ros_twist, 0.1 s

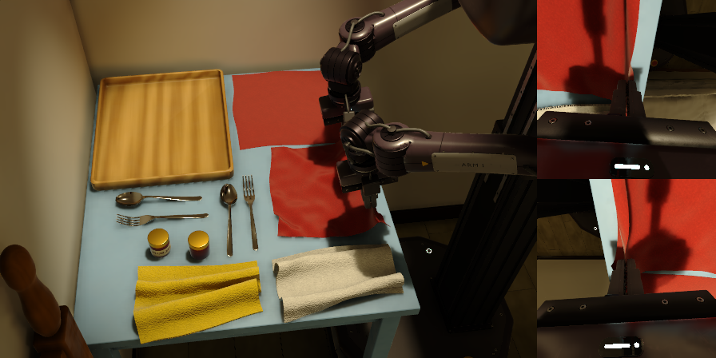R 243 -142 66, -19 0 -98, 98 0 -19, 2. L 242 51 66, -19 -1 -98, -98 1 19, 2. Base. Camera 549 809 1039, -8 -65 -75, -99 12 0

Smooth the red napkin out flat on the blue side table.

right_twist: {linear: {x: -0.048, y: -0.003, z: -0.067}, angular: {x: -0.02, y: 0.22, z: 0.00}}
right_gripper: {position: 0.004}
left_twist: {linear: {x: -0.052, y: -0.002, z: -0.061}, angular: {x: -0.03, y: 0.19, z: 0.00}}
left_gripper: {position: 0.004}
cmd_vel: {linear: {x: 0.000, y: 0.000}, angular: {z: 0.00}}
